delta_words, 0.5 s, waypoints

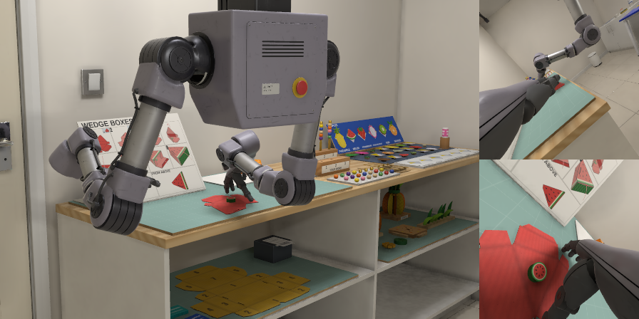R 5 474 2069, 23 97 12, -45 0 89, 96, tips 15 -30 113, 28 123 114, 5 124 114, -18 123 111, -43 117 91. L -301 419 1699, 27 94 21, -74 34 -58, 29, tips 56 -104 74, 30 -143 97, 5 -153 102, -20 -145 98, -44 -122 85. Base. Camera 1297, 0 17 99, 100 0 0

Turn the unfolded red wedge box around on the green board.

R down 9 away 2t500500500i500500500m500500500r500500500l500500500 L right 0i500500500m500499499r500500501l500500500 B500500500
